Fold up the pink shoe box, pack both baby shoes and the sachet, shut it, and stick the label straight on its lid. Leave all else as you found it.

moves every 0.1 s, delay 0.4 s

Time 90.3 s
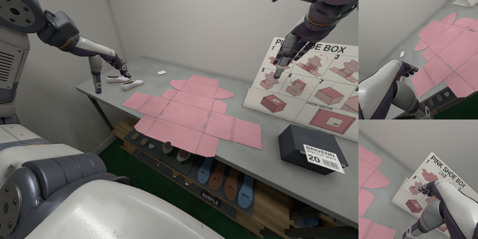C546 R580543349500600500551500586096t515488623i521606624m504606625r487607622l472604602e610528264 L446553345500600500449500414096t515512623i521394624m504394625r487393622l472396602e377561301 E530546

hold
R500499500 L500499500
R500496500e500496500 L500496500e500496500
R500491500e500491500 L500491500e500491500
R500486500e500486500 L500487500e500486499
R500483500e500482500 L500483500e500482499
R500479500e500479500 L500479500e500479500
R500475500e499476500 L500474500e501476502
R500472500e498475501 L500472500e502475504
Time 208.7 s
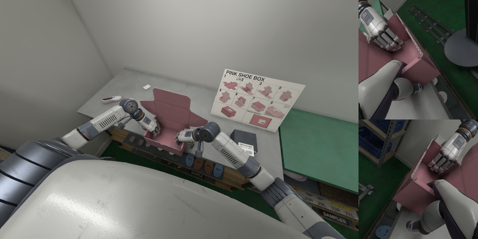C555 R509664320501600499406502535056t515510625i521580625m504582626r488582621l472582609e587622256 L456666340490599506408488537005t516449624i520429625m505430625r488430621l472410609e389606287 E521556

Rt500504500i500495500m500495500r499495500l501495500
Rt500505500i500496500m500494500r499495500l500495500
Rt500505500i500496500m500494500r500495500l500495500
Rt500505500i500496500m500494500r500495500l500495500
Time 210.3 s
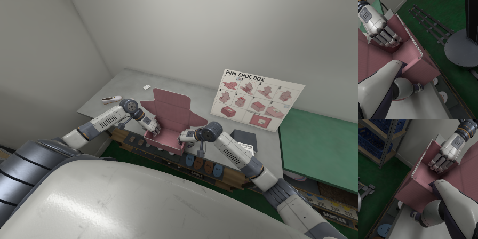C555 R510664319502600498406502535024t515532625i521571625m504571625r487571622l473570609e589622255 L456666340490599506408488537005t516450624i520429625m505430625r488431621l472410609e390606287 E521556

Rt500505500
Rt500501499i500499500r500499500
Rt500505497i500496499m500499499
Rt501512494i500492498m500496499r500497499
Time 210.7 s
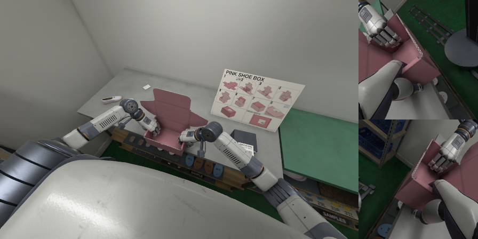C555 R510664319502600498406502535017t515539625i521571625m504571625r487571622l473570609e589622255 L456666340490599506408488537005t516450624i520429625m505430625r488431621l472410609e390606288 E521556

Rt502519491i500489497m500494498r501496499l500499500
Rt502515493i500489498m500495499
R502504501
R501506501l500498500
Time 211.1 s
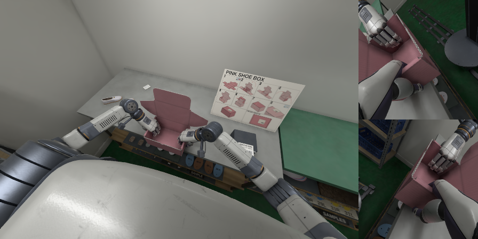C555 R510664319502600498406502535012t515543623i521570625m504571625r487571622l473570609e589622255 L456666340490599506408488537005t516450624i520429625m505430625r488431621l472410609e389606288 E521556

R501508501
R501510501
R501512501
R500515501l501499500
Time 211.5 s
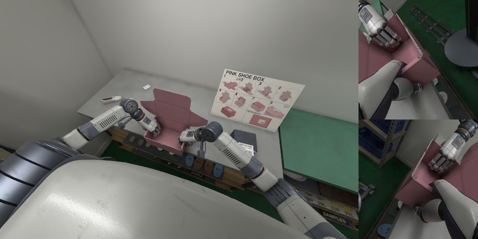C555 R510664319502600498406502535005t516548621i521567625m504568624r488568621l472569609e589622255 L456666340490599506408488537005t516450624i520429625m505430625r488431621l472410609e390606288 E521556

R500517501r500498500
R500519501
R500521501
R500523501r500498500
